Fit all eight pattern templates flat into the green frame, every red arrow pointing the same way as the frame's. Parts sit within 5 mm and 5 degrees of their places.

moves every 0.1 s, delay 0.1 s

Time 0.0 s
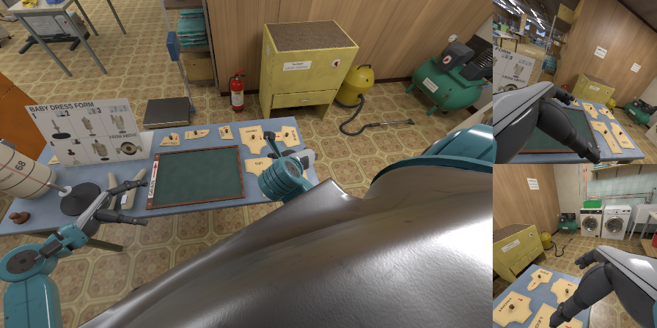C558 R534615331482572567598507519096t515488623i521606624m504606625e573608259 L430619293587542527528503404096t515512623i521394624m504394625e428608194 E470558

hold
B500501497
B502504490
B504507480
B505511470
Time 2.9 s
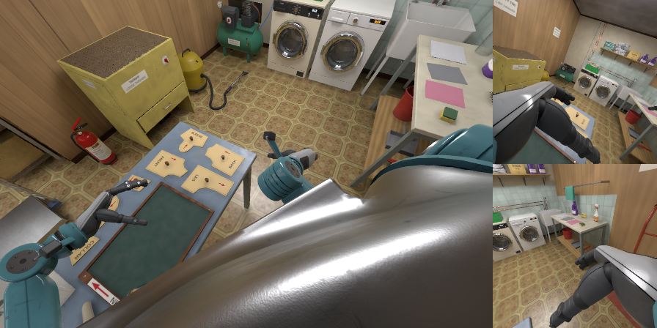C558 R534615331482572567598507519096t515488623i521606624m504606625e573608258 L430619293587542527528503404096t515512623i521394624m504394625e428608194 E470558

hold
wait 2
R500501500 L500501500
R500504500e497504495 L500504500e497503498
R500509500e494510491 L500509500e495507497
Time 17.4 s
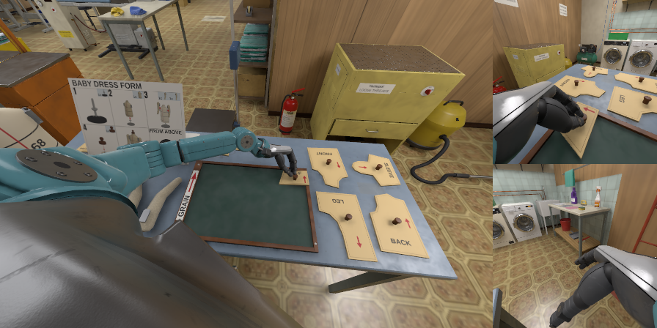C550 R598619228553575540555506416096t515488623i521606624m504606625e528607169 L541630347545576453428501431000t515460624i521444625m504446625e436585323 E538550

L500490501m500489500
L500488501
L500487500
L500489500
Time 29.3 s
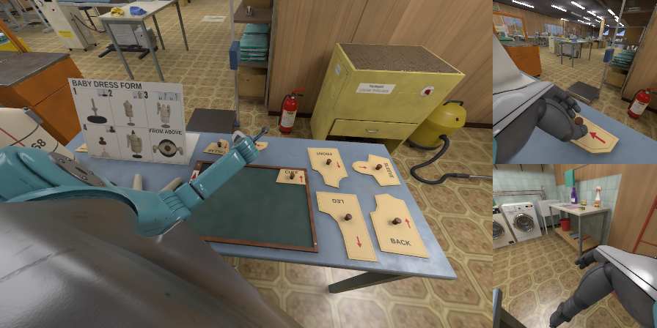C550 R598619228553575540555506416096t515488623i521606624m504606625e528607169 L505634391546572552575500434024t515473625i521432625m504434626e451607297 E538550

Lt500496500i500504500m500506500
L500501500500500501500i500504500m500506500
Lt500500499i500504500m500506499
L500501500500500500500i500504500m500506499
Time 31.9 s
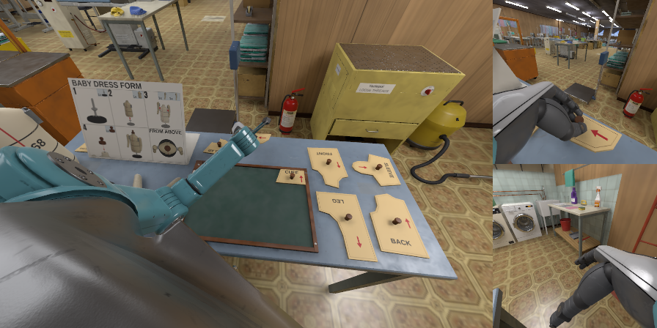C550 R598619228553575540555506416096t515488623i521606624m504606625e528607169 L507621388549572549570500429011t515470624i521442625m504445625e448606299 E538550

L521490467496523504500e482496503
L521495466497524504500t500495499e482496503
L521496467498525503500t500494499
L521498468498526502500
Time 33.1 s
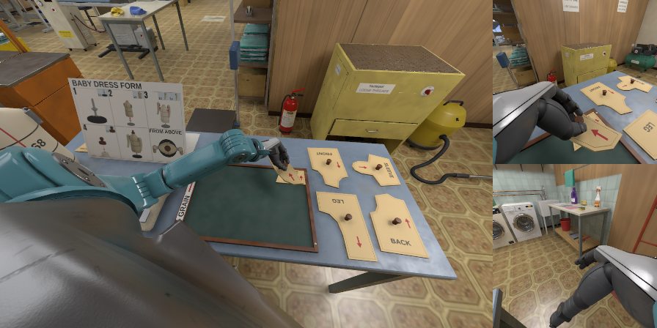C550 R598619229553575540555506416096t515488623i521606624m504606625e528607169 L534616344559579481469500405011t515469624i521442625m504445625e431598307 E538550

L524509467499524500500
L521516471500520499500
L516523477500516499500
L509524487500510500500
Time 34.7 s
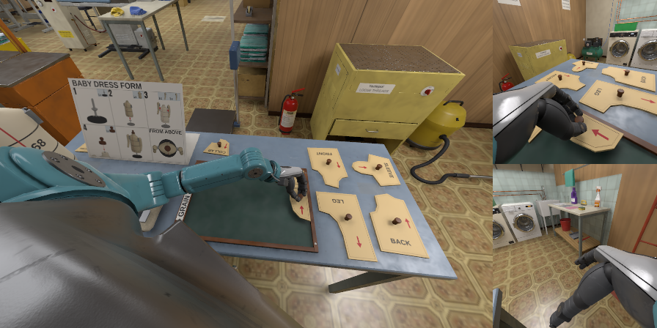C550 R598619228553575540555506416096t515488623i521606624m504606625e528607169 L546631325543581460434498425011t515470625i521443625m504445626e438599309 E538550

L500505500
L500504500
L502502501
L503500502
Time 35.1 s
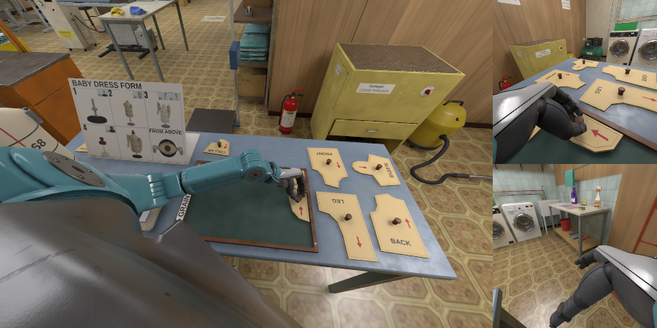C550 R598619228553575540555506416096t515488623i521606624m504606625e528607169 L546633325543581460434498425011t515470625i521443625m504445626e438599308 E538550

L503500502
L501501501
L500501500
Li500502500
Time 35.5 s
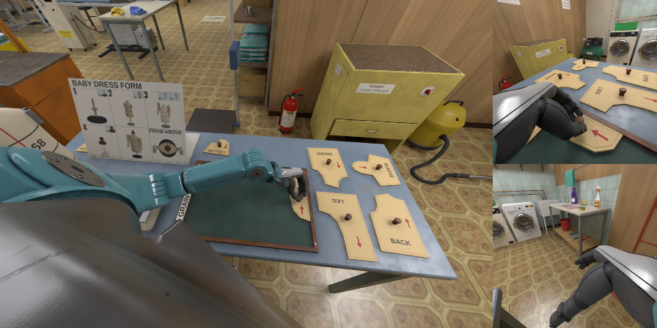C550 R598619228553575540555506416096t515488623i521606624m504606625e528607169 L547633326543581460434498425011t515470625i521443625m504445626e439599309 E538550

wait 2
Lt500498499i500501499m500501499
Lt500501500i500500499m500501500
Li500499500m500499500
Lt500501500i500498500m500498500
Lt500502500i500497500m500497500
Lt500503500i500497500m500496500
Lt500508500i500491500m500488500
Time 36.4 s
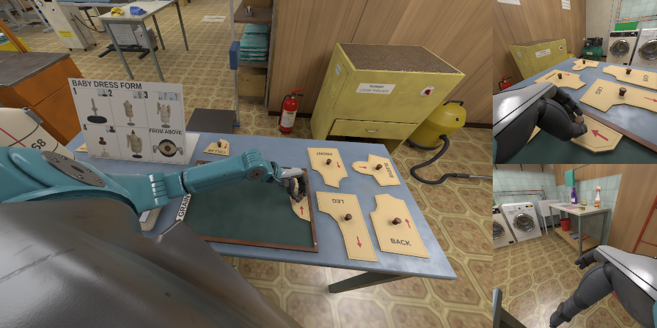C550 R598619228553575540555506416096t515488623i521606624m504606625e528607169 L547634326543581460434498425015t515472625i521441625m504443626e439599309 E538550

Lt500509500i500488500m500488499
Lt500506500m500488500
Lt500501500
hold
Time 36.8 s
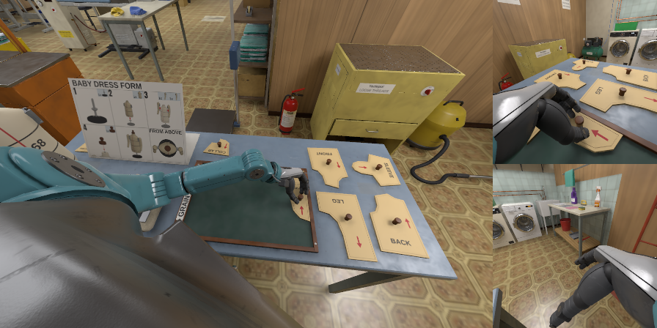C550 R598619228553575540555506416096t515488623i521606624m504606625e528607169 L547634326543581460434498425035t515480625i521430625m503431625e439599309 E538550

Lm501499500
hold
L501499500
L501497500
L500495500
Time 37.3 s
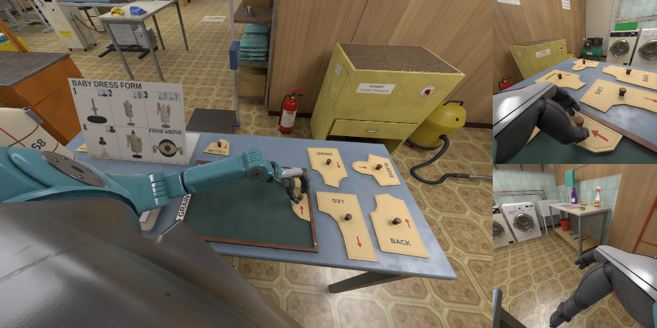C550 R598619228553575540555506416096t515488623i521606624m504606625e528607169 L547633326543581460434498425036t515479625i521428625m504428626e439599309 E538550

L499491500
L500485500
L498478506500496500500
L494472516500488500500
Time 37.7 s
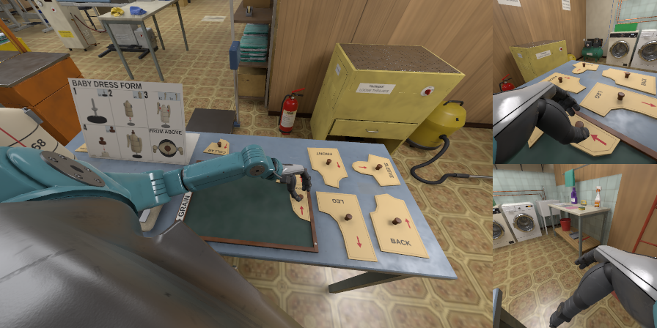C550 R598619228553575540555506416096t515488623i521606624m504606625e528607169 L547628326543581460434498425036t515479625i521428625m504428625e439599310 E538550

L490474525499482498500
L487482533498478496500
L485489537499476496500
L485493537499475495500
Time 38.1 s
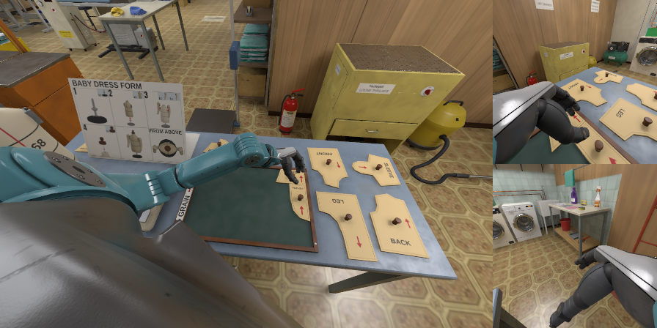C550 R598619228553575540555506416096t515488623i521606624m504606625e528607169 L543618339556578473458498409036t515479625i521428625m504428626e438599309 E538550

L484496535499474495500
L483499533500473496500e506511484
L483500531501473497500e510511484
L482501530501473498500e515511484
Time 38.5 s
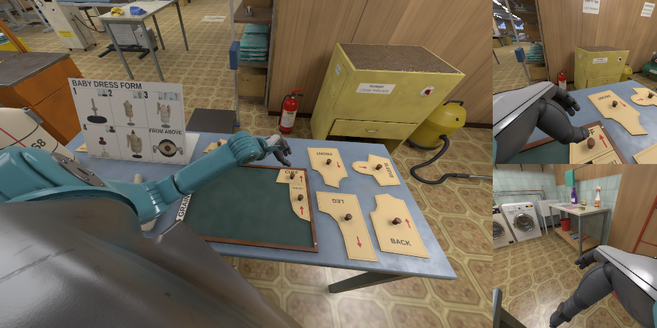C550 R598619228553575540555506416096t515488623i521606624m504606625e528607169 L536616355567574497496499400036t515479625i521428625m504428626e438603303 E538550

L481501528501472498500e518511484
L480501526501472499500
L478501524500472500500
L476500523500472501500
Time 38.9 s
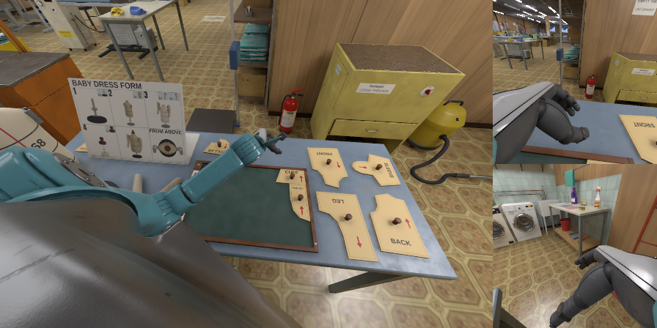C550 R598619228553575540555506416096t515488623i521606624m504606625e528607169 L527616368565572525536500407036t515479625i521428625m504428626e445607296 E538550

L475500520500473501500
L474501519500473501500e521501498
L473501517500472501500e516498505
L471501515500472501500e511495511
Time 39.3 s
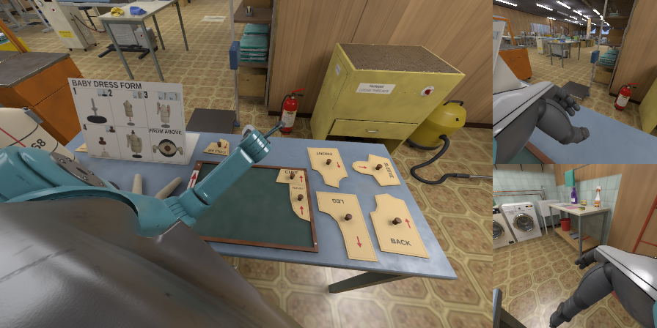C550 R598619228553575540555506416096t515488623i521606624m504606625e528607169 L515616378549573548570499429036t515479625i521428625m504428626e455609294 E538550

L470500513500473501500e511495510
L468500512500473500500e509494513
L467502510500473500500e506493514
L465503510500473501500e508493512
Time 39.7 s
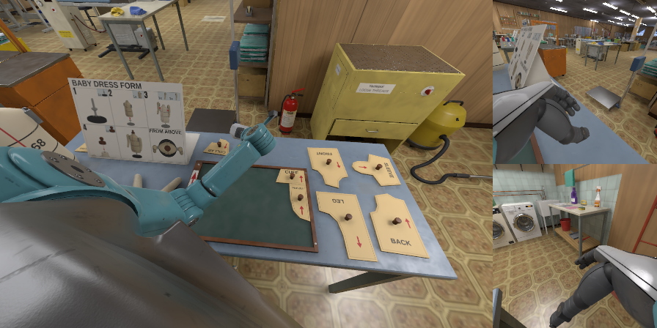C550 R598619228553575540555506416096t515488623i521606624m504606625e528607169 L500616384526573564593499463036t515479625i521428625m504428626e459607298 E538550

L464504509500474501500
L462506508500474500500
L462510507500476500500
L465514506500479501500
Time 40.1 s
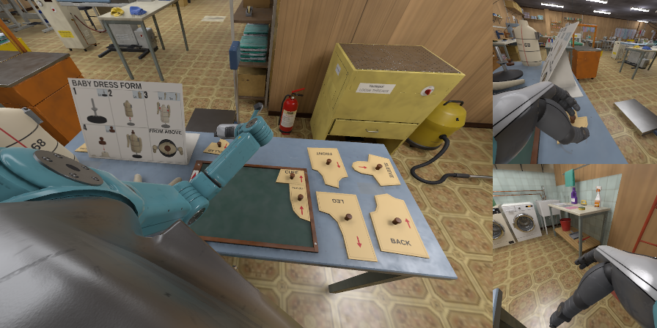C550 R598619228553575540555506416096t515488623i521606624m504606625e528607169 L483619388499573569600499502036t515479625i521428625m504428625e462604302 E538550

L473518504500483501500
L485520502500488500500
L494517501500493500500
L498511500
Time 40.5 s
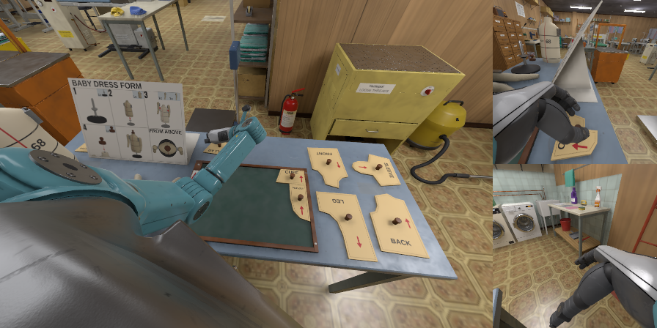C550 R598619228553575540555506416096t515488623i521606624m504606625e528607169 L472627389483573567597500524036t515479625i521428625m504428625e465603304 E538550

L500505500500499500500
L500502500
hold
hold
L500505500t500494500i500505500m500505500
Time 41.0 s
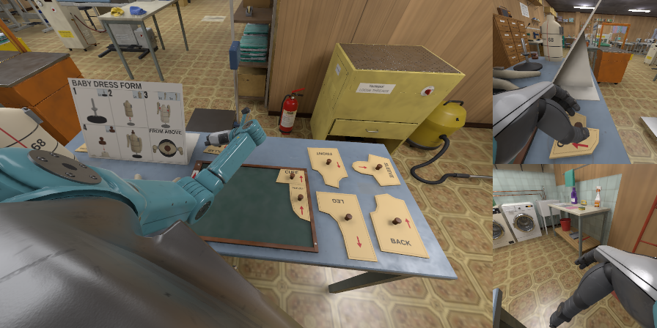C550 R598619228553575540555506416096t515488623i521606624m504606625e528607169 L472629389482573566597500526036t515479625i521428625m504428625e466602305 E538550

L500511500499501500500
L500513500t500494500m500505500
L500512500t500495500i500505500m500506500
L500509500t500495500i500505500m500505500
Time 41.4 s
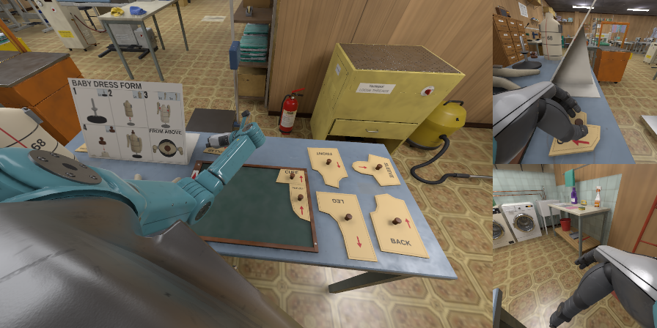C550 R598619228553575540555506416096t515488623i521606624m504606625e528607169 L472633389483573566597500525026t515474625i521432625m504433626e466603304 E538550

L500505500t500495500i500505500m500506500
L500501500t500495500i500505500m500506500
Lt500497500i500505500m500505500
Lt500500499i500505500m500506500
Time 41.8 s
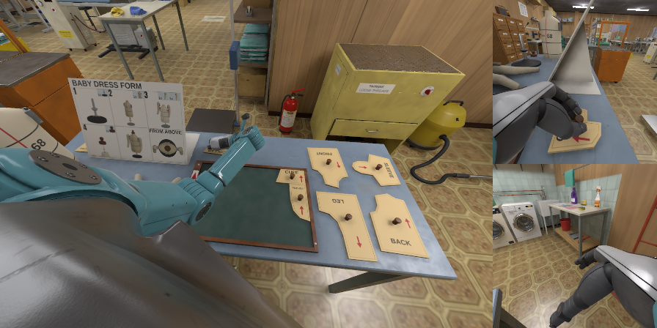C550 R598619228553575540555506416096t515488623i521606624m504606625e528607169 L472635389483573566597500525016t515469625i521438625m505439626e466603304 E538550

L500501500i500505500m500506500
Lt500497499i500501499m500501499
Lt501491499i499502499
Lt501490498i499502499
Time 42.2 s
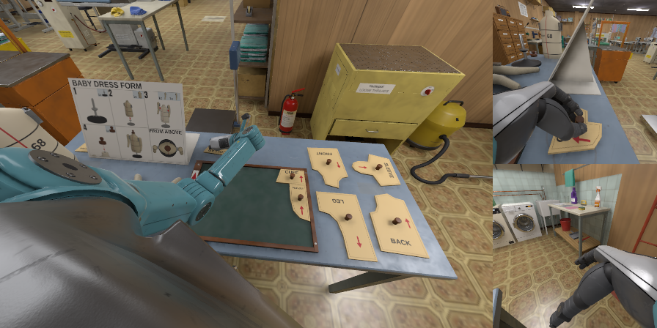C550 R598619228553575540555506416096t515488623i521606624m504606625e528607169 L472635389483573566597500525012t515470624i522442626m505444626e466603304 E538550

L500500500
L499499500t500493498m500502499
L499497500t500495499
L500493500t500496499
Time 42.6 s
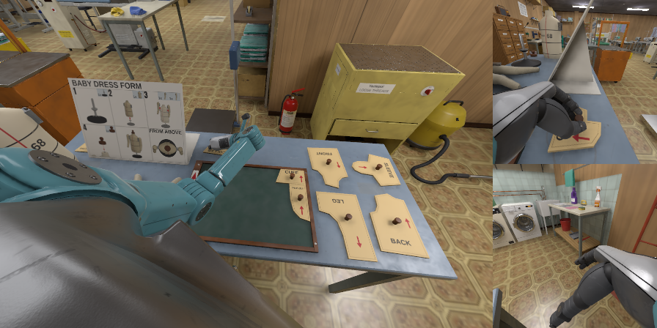C550 R598619228553575540555506416096t515488623i521606624m504606625e528607169 L472635389483573566597500525011t515467624i521440626m505442625e466603304 E538550

L500489500m500502500e496499503
L500486501
L500486501
L500489500
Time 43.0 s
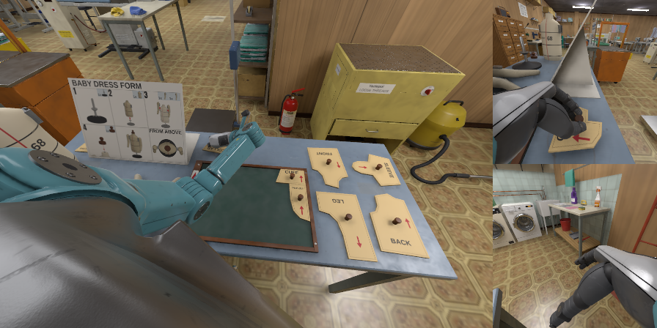C550 R598619228553575540555506416096t515488623i521606624m504606625e528607169 L472631389483573566597500525011t515468625i521440626m504442625e465602305 E538550

L500492500
hold
hold
hold
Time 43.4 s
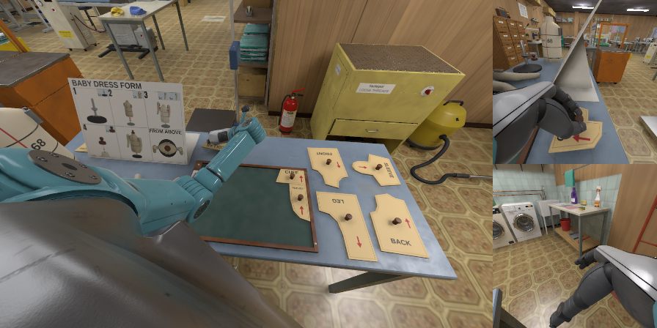C550 R598619228553575540555506416096t515488623i521606624m504606625e528607169 L472627389483573566597500525011t515468625i521440626m504442626e465602305 E538550

L502492500500503500500
L504484499500508500500
L511482499499516500500
L520485499498524500500
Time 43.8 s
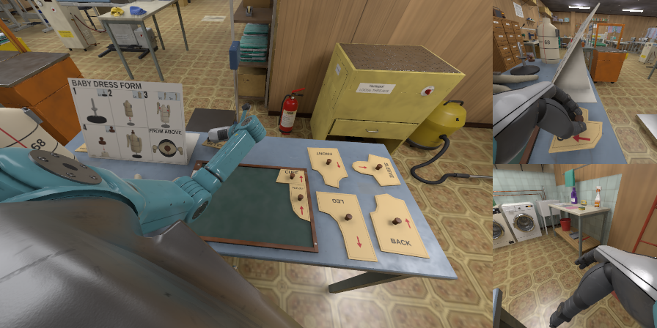C550 R598619228553575540555506416096t515488623i521606624m504606625e528607169 L473624389487573567598500520011t515468625i521440626m504442626e463603305 E538550

L525489498497528501500
L524493498497529501500e477504495
L523495498497530501500e474502497
L522496497498530502500t500495499e474501497
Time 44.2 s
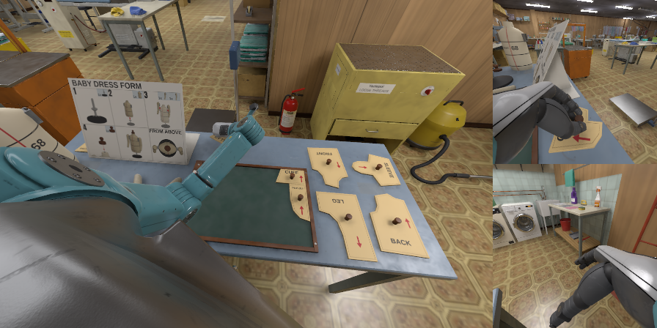C550 R598619228553575540555506416096t515488623i521606624m504606625e528607169 L484619389512576564598501481011t515468625i521440626m504442626e456605302 E538550

L522497496498530502500t500494498e474500498
L521497496498530501500i500504498e473498500
L520498495499531500500e471495501
L519499494500531500500t501494499e469493502
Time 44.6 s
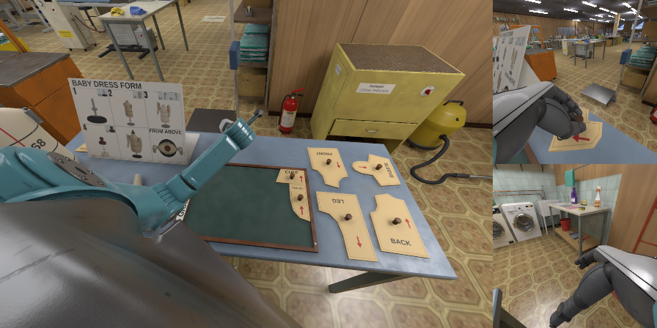C550 R598619228553575540555506416096t515488623i521606624m504606625e528607169 L494617386536579550580502439011t514467624i521440626m504442626e445605301 E538550

L517499492500531500500
L517499491500530500500
L516499490500530499500
L514500488499531499500
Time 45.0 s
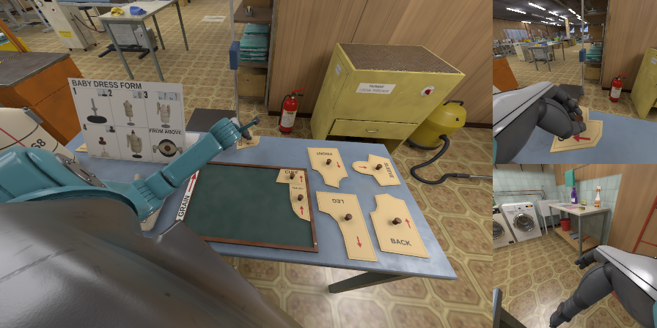C550 R598619228553575540555506416096t515488623i521606624m504606625e528607169 L503617382554579529544503410011t515467625i521441625m504442626e432601303 E538550

L512500487499531499500
L512500486499531500500e473473517
L511500484500530500500e476470520
L510501483500530499500e481469520
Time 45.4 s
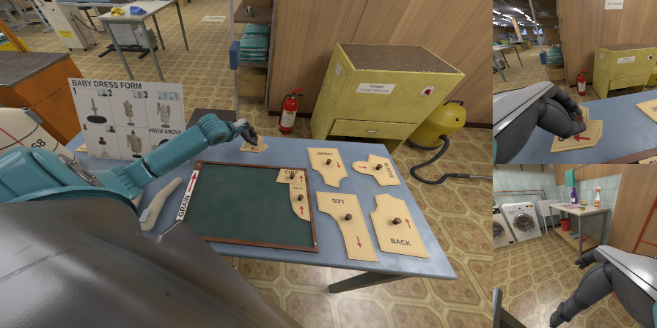C550 R598619228553575540555506416096t515488623i521606624m504606625e528607169 L510617375561579501499502400011t515467625i521440625m504442626e421592308 E538550

L508502482499531499500e488471520
L507501482499530500500
L506502481500530500500
L506503480500530500500
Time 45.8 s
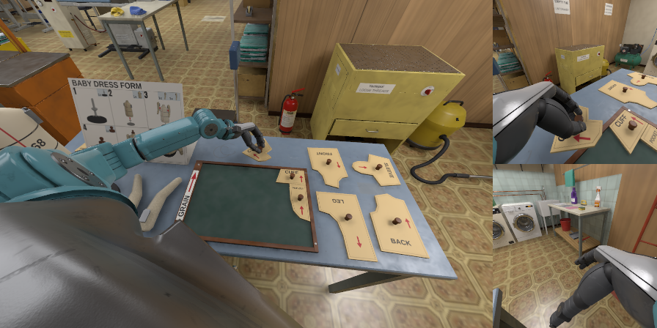C550 R598619228553575540555506416096t515488623i521606624m504606625e528607169 L514618365555579474455502411011t515467625i521440625m504442626e415580316 E538550

L506504478499530499500
L507506476499530499500
L506511475500529500500t501495499m500502499
L505515477500526500500
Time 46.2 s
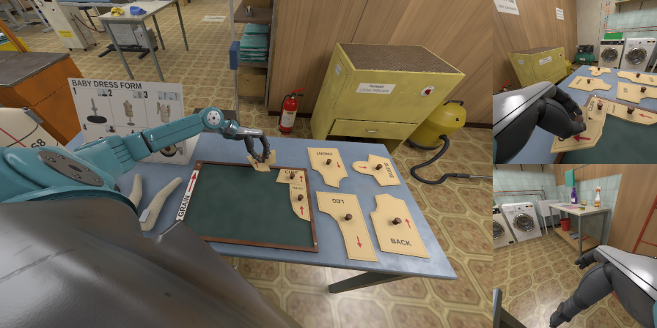C550 R598619228553575540555506416096t515488623i521606624m504606625e528607169 L516620355539579452420502439011t515467625i521440625m504442626e421580320 E538550

L503519486500517500500i500503500
L502521495500508500500t501494498
L500517499
L500509501t501495499m500501499
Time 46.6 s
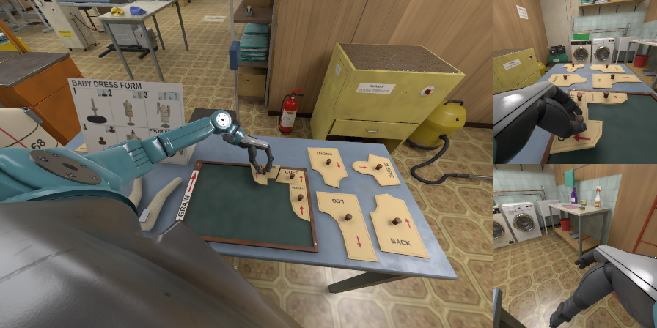C550 R598619228553575540555506416096t515488623i521606624m504606625e528607169 L517628348525579443407502463011t515467625i521440626m504442625e429585321 E538550

Lt500496499
L500501500
hold
hold
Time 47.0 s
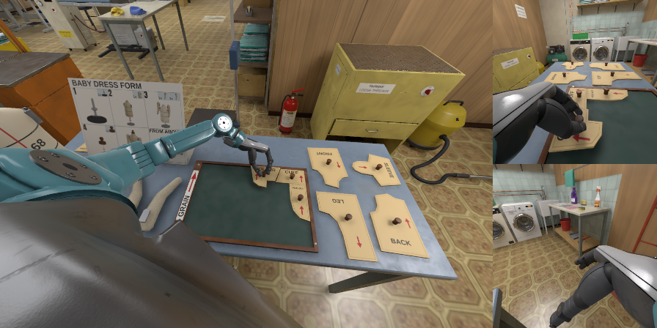C550 R598619228553575540555506416096t515488623i521606624m504606625e528607169 L517630348525579443407502463011t515467625i521440626m504442625e430586320 E538550

hold
L500501501501499501500
L500502502501498502500
L500502501
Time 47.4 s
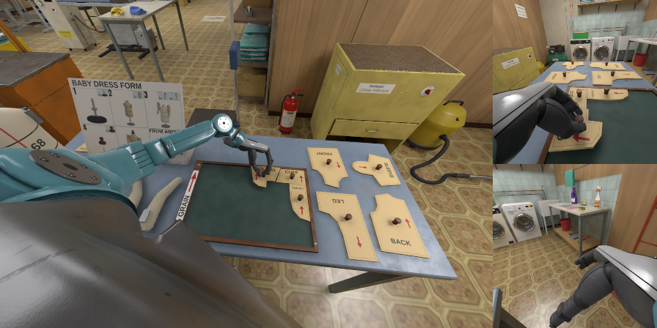C550 R598619228553575540555506416096t515488623i521606624m504606625e528607169 L517631348524579444407502462011t515467625i521440626m504442625e429585320 E538550

L500502500
L500504500
L500505500
L500504500
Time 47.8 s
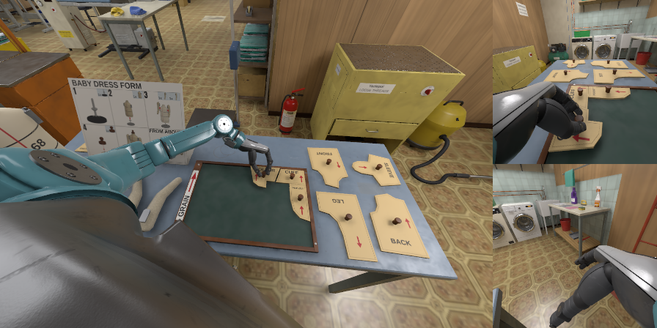C550 R598619228553575540555506416096t515488623i521606624m504606625e528607169 L517632348524580444408501461011t515467625i521440626m504442625e430586320 E538550

L500503501
L501502502
L503501502
L502501502
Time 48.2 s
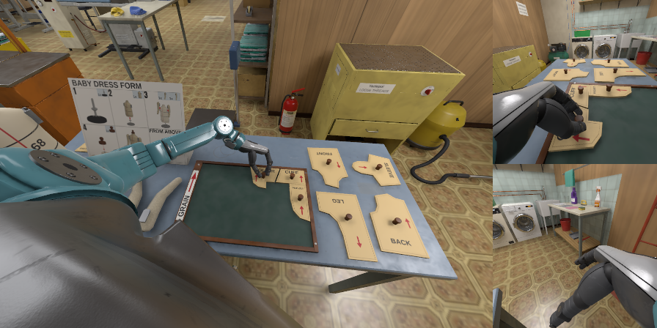C550 R598619228553575540555506416096t515488623i521606624m504606625e528607169 L517633349524580444408501461011t515467625i521440626m504442625e430586320 E538550

L501501501
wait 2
Lt501496499
Lt500499500i500501500m499500500
Lt500501500i500499500m500499500
Lt500501500i500498500m500498500
Lt500502500i500498500m501497500
